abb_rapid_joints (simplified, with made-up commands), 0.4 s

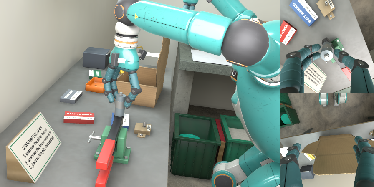R joints 153 63 -74 113 129 -99 -2, 364 -76 279, 0 0 -100, 0 100 0, 126, tips 0 -75 146, 12 74 147, -12 74 147. L joints 142 103 -103 105 107 -91 0, 472 408 140, 0 0 -100, -87 48 0, 32, tips 0 25 145, 12 -24 146, -12 -24 147. Torso joints 319. Base. Camera 261 1222 480, 18 -92 -35, -97 -23 10
T_ROB_R: MoveAbsJ [152.6,62.6,-74.2,112.7,129.3,-99.0,-1.7], v10, fine, tool0;
T_ROB_R: g_MoveTo 126.1;
T_ROB_R: Set_thumb [0.0,-74.9,145.6];
T_ROB_R: Set_index [11.5,73.6,146.7];
T_ROB_R: Set_middle [-11.5,73.6,146.7];
T_ROB_L: MoveAbsJ [142.3,103.3,-102.5,104.7,106.7,-91.4,-0.2], v10, fine, tool0;
T_ROB_L: g_MoveTo 32.0;
T_ROB_L: Set_thumb [0.0,25.0,145.4];
T_ROB_L: Set_index [11.5,-24.2,146.3];
T_ROB_L: Set_middle [-11.5,-24.0,146.7];
Set_torso [318.7];
Set_base [0.0,0.0,0.0];

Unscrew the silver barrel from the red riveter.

T_ROB_R: MoveAbsJ [152.4,62.6,-74.3,112.9,129.2,-98.9,-1.7], v10, fine, tool0;
T_ROB_L: MoveAbsJ [143.6,103.0,-104.5,104.1,106.9,-90.9,-49.0], v20, fine, tool0;
T_ROB_L: Set_thumb [0.0,25.3,145.3];
T_ROB_L: Set_index [11.5,-24.7,146.3];
T_ROB_L: Set_middle [-11.5,-23.7,146.7];
Set_torso [319.6];
